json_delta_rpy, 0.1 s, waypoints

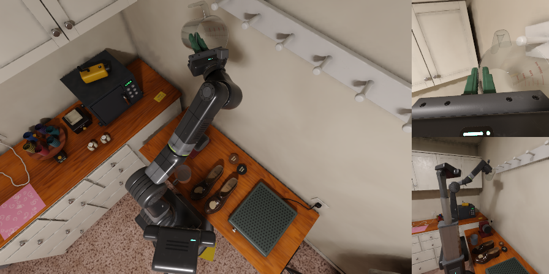R 244 -494 960, 93 -36 12, -35 -93 -10, 8. Camera -160 -112 1450, 27 -30 -92, -73 -69 1

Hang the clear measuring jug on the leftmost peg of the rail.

{"arm": {"position": {"x": -4.7, "y": -18.5, "z": 1.5}, "rotation": {"roll": -0.4, "pitch": 0.1, "yaw": 0.1}, "grip": 0.00}}
